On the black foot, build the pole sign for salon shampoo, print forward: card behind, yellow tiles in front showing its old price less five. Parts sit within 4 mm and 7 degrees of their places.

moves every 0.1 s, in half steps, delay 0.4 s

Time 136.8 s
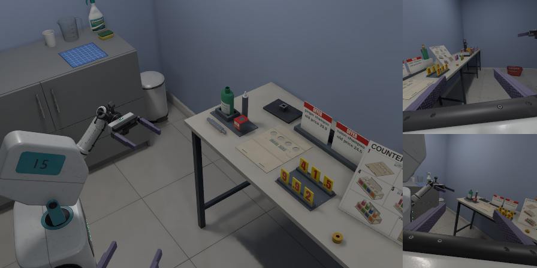C539 R444753437525507597597496476128e408816348 L433778588577507436437493423128e339823594

hold
R500496500 L500496500
R500488500e500488500 L500488500e500488500
R500476500e499476502 L500476500e500476500
R500466500e500466500 L500464500e500464500
R500456500e503456499 L500456500e499458502
R500448500e505450498 L500450500e501454503
R500452500e503452499 L500452500e501454503
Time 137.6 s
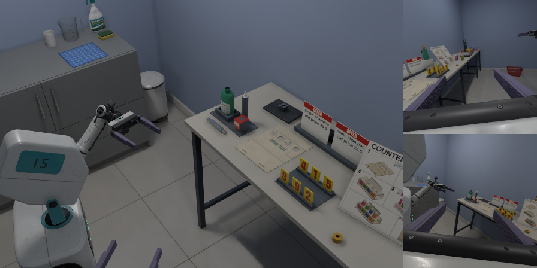C539 R444752438525507597597496476128e408815348 L434777588577507436437493423128e339821594

R500458500e500458500 L500458500e500458500
R500460500e498460499 L500460500e498460499
R500460500e500460500 L500460500e500460500
R500460500e500460500 L500460500e500460500
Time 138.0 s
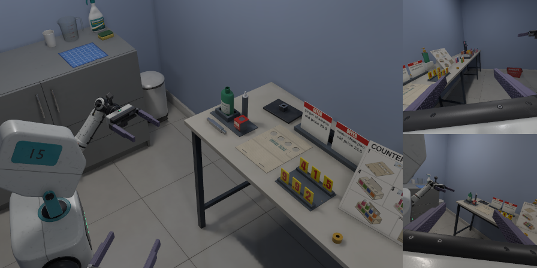C539 R444742438525507597597496476128e409805347 L433767588577507436437493423128e339812595

R500462500e499464502 L500462500e501462498
R500460500e500460500 L500460500e500460500
R500462500e498462499 L500462500e500462500
R500464500e498464499 L500464500e500462500
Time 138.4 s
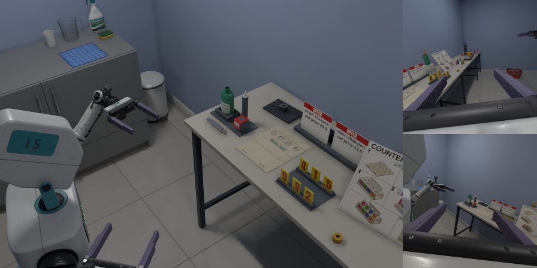C539 R444731438525508597597495476128e409796347 L433756588577507436437493423128e339803595

R500464500e499464502 L500464500e501464498
R500460500e500460500 L500460500e500460500
R500460500e500460500 L500460500e500460500
R500460500e500462500 L500460500e500460500
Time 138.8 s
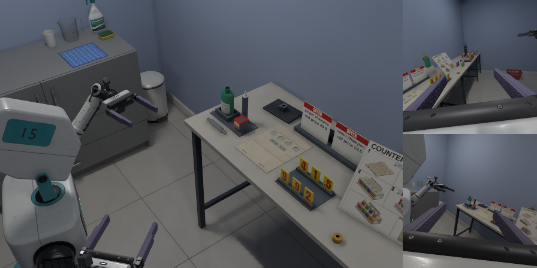C539 R444723437525508597597496476128e409787347 L433748588577507436437493423128e339794595

R500466500e497468503 L500466500e499464497
R500478500e492476504 L500476500e498472495
R500490500e495488502 L500490500e499486496
hold
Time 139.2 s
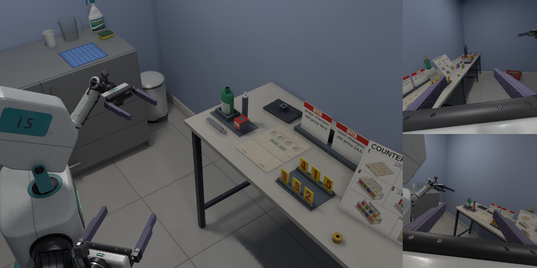C539 R444715437525508597597496476128e409778347 L433740588577507436437493423128e339785595

hold
hold
hold
hold
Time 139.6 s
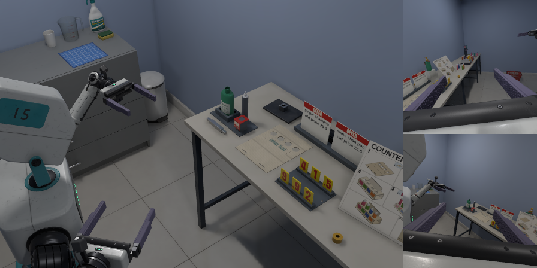C539 R444710437525508597597496476128e407773348 L433735588577507436437493423128e339779594

B502500503
B507500511
B514500522
R503500503 B522501532
L501502503 B528501541
B533501549
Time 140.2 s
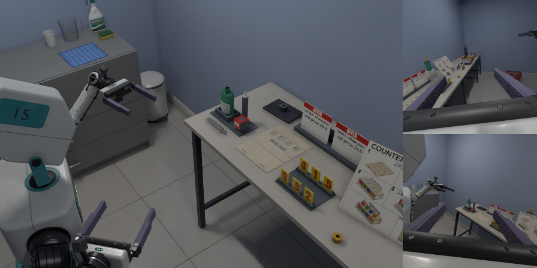C539 R445710438524507597597495476128e408773348 L433735589577507436437493423128e338779594

L499500502 B538502557
B542503564
L499500502 B546503569
B548503573
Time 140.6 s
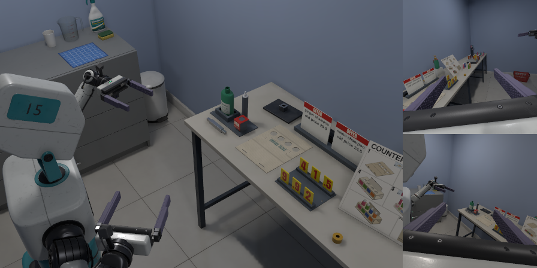C539 R455710450515507599599496485128e427773357 L430735599583507444444493417128e335779596

B550503576
R499500502 B551504578
B552504578
B551504577
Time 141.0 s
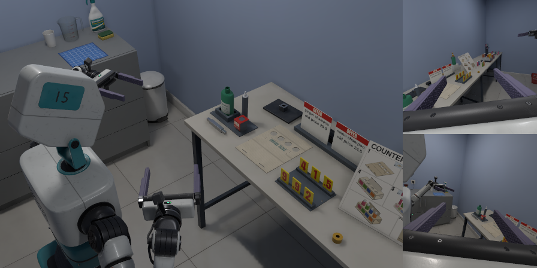C539 R471710473499507600600496502128e463773381 L421735616591507458459493409128e327779597

B549503574
L498500499 B547503570
B543503565
L500500500 B539503560
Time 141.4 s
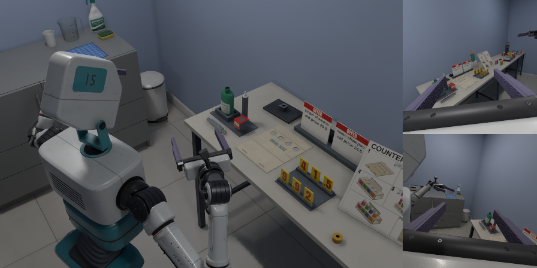C539 R488710515472507596596496528128e501773419 L401735640598507484484493401128e317779597

B534502552
B529501544
B523500535
B516500525
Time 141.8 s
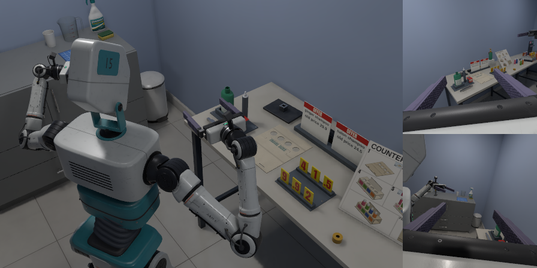C539 R493710553452508587587496548128e527773462 L381735655600507506506493400128e308779595

R501498496 L503498499 B510500515
L503498499 B505500505
B507500493
R501500498 B516500481
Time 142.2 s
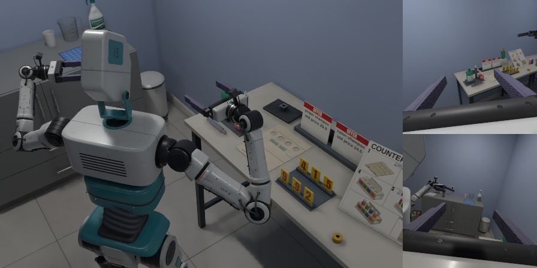C539 R491710577440508580580496560128e538773491 L367735663598507520520493402128e303779592

B529499471
R502502505 L504504506 B540499461
B549498452
B556497444
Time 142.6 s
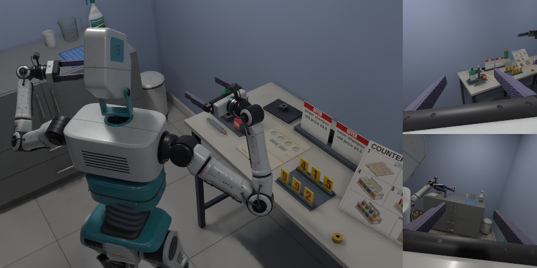C539 R491710581439507579579495562128e540773497 L365735665597507521522493403128e303779594

L503500503 B561496439
B563496436
B563496436
R501500498 B562497437
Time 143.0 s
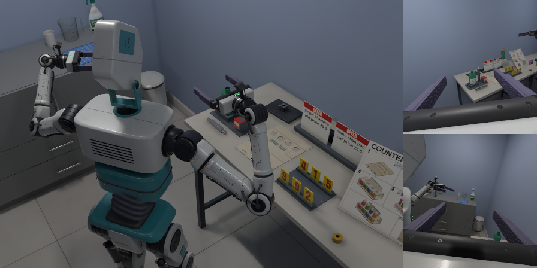C539 R502710587449508585585495552128e540773498 L387735685599507510511493401128e316779622

B559497440
B553497446
B545498454
B536499463
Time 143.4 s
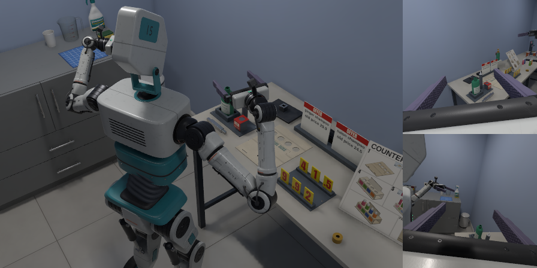C539 R522710595466508594594496534128e542773500 L428735714599507490491493401128e346779665

B526499474
L494500498 B515499485
R498500499 B504500493
R496498499 B499500491
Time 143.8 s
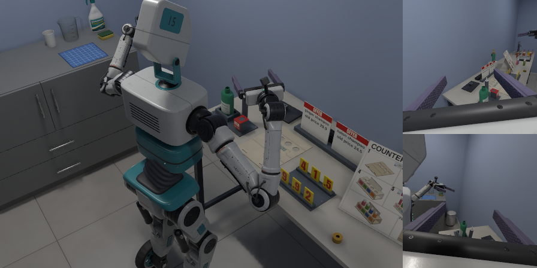C539 R540710598482508598598496518128e543773502 L467735731596507474474493404128e378779697

L496498499 B499500480
B500500467
R503502499 B501500455
L503500499 B501500446
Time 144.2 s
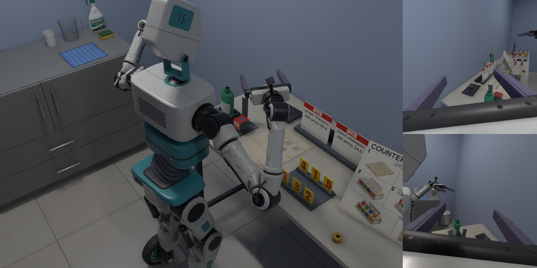C539 R546710599488507599599496513128e544773502 L481735735595507468469493405128e390779706

B500500438
B500500431
R501500498 B500500427
B500500425
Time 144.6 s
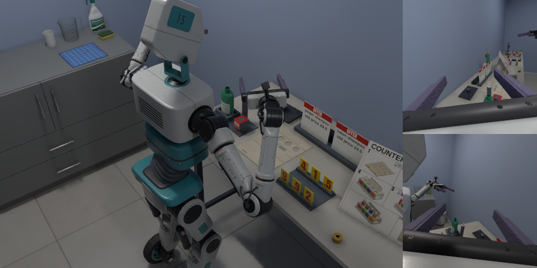C539 R545710590497508600600496503128e534773494 L493735732591507460460493409128e400779711

B500500425
B500501427
L500500500500500500500 B500500431
B500500437
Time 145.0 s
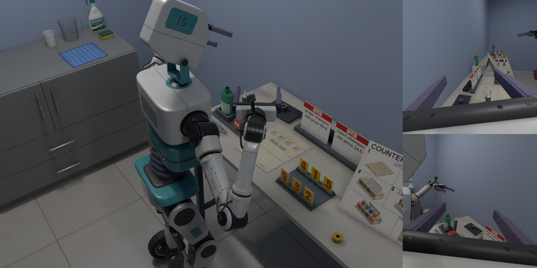C539 R542710571518507598598496482128e512773479 L521735721581507442442493419128e425779720

B500500445
B500500455
B500500465
R501500503 L499500502 B500500477
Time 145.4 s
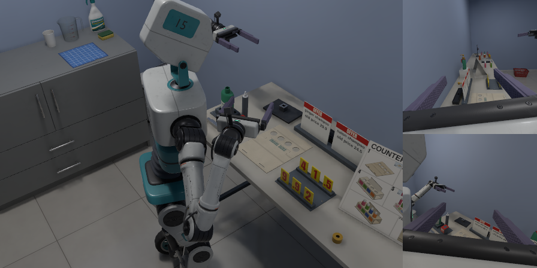C539 R534710552539507592592496461128e484773469 L547735702566507425425493434128e454779723

B500500489
L499500504
hold
hold
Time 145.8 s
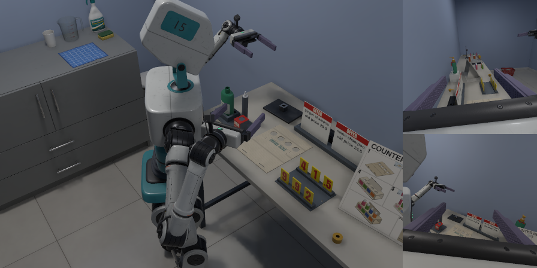C539 R527710540552507585585496448128e465773466 L562735687554507416416493446128e473779722

hold
hold
Le486488510
Le464470523
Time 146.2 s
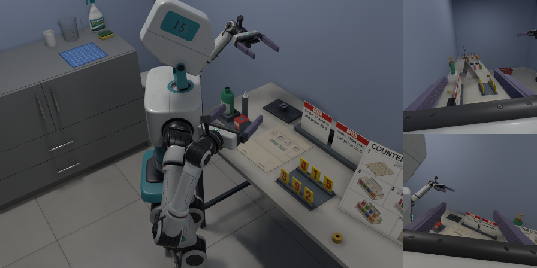C539 R526710539554507584584496446128e463773466 L563735686552507415415493447128e475779721

Le456456529
Le457454525
Le462452523
Le465452520
Le471452517
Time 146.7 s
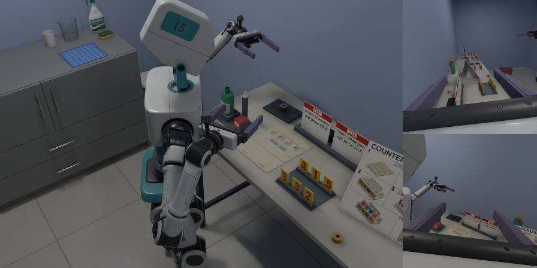C539 R526710539554508584584496446128e463773466 L563735686552507415415493447128e471776724

Le474454514
Le479456512
Le482460509
Le483464507
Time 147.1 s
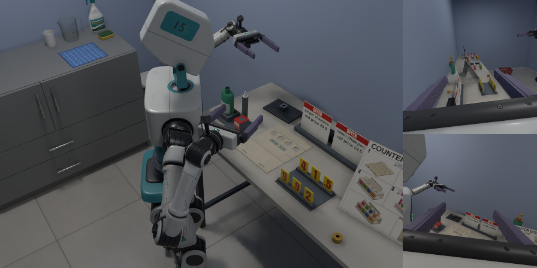C539 R526710539554507584584496446128e463773466 L563735686553507415415493447128e463765729

Le490470505
Le492474504
hold
hold
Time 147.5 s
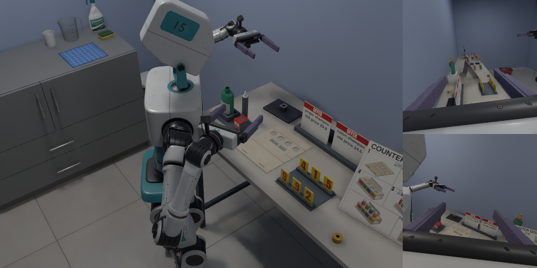C539 R526710539554507584584496446128e463773466 L563735686553507415415493447128e458756732

hold
hold
L484508498502500501460
L465516496504500501460e473530493
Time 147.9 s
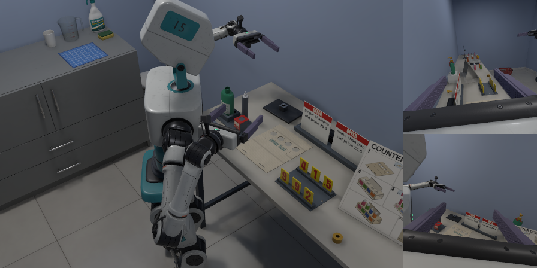C539 R526710539554507584584496446128e463773466 L563735686553507415415493447128e456750733

L438524495507500505460
L414530491511500506460
L402532489514498507462
L398534489518498509500e436550465
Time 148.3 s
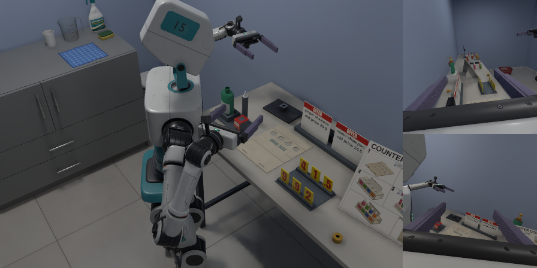C539 R526710539554508584584496446128e463773466 L561736686553508415416493447126e455752732

L398538489519500511500e439538463
L398542489521500512500e446534462
L404554489521500512500e445534457
L412566490521502512500e445532453
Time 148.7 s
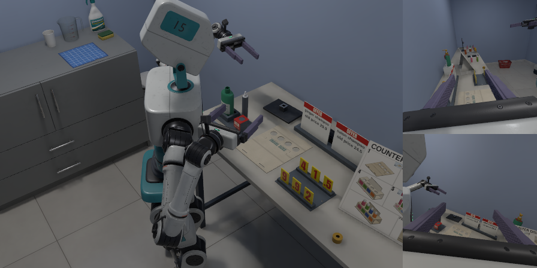C539 R526710539554508584584496446128e463773466 L542742684554518418417494445069e443765727

L420576493519502511500e445530446
L426584493516502508500e444532438
L436592494514502507500
L449598495512502508500
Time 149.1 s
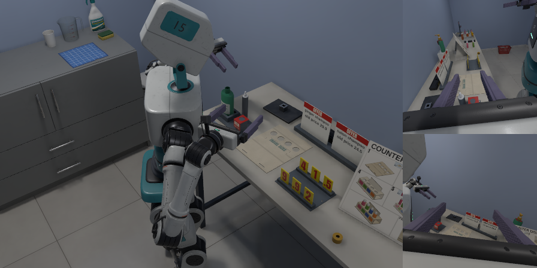C539 R526710539554508584584496446128e463773466 L521753681553535423418496442056e429774717

L461602497512502508500
L469606498511500506500
L477608498509500505500e475518438
L485606501509500505500
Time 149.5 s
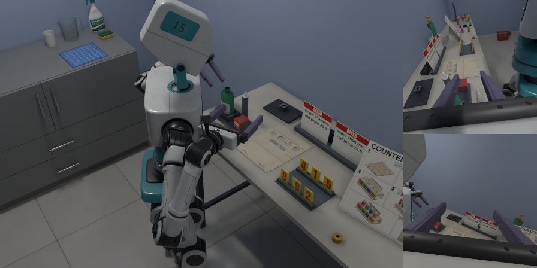C539 R526710539554508584584496446128e463773466 L505773680551547428419499442056e417782703

L490598503509500505500
L496586501
L497562501504500501500
L499538502504500501500
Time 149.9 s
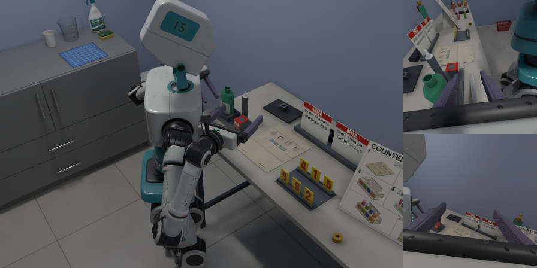C539 R526710539554507584584496446128e463773466 L499796680549554431419499442056e410788687

L500518500
L500504500
hold
hold
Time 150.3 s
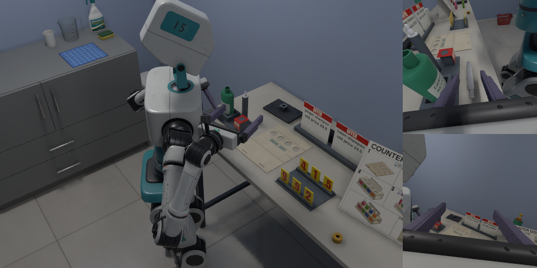C539 R526710539554508584584496446128e463773466 L498813680548556433418500442056e409791679

L504512495500500500494
L510526491
L515540486
L517550483
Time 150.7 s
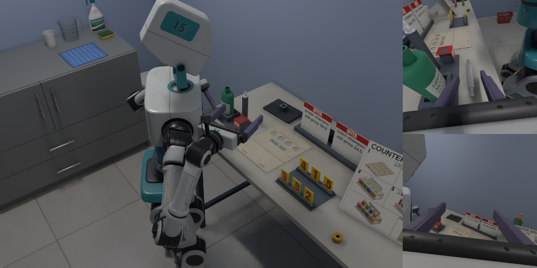C539 R526710539554507584584496446128e463773466 L498814680548557433418500442056e409792679

L512542485502500501500
L508526490
L504512495
L501504498
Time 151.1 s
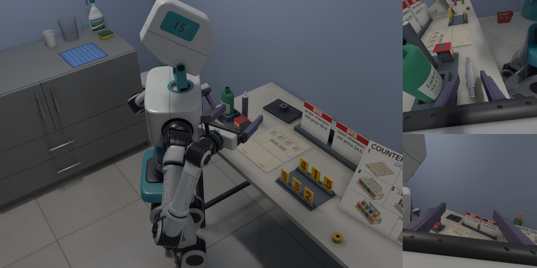C539 R526710539554507584584496446128e463773466 L501821677547557433418500442050e410793677

hold
L500500500499500502460
L500500500499500502460
L499500502500500500460
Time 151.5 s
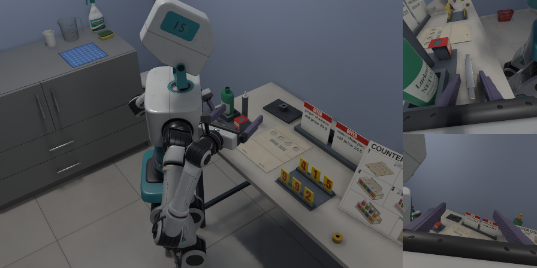C539 R526710539554507584584496446128e463773466 L502826675547558433418500442050e411795675

hold
hold
L500500500500500500468
hold
hold
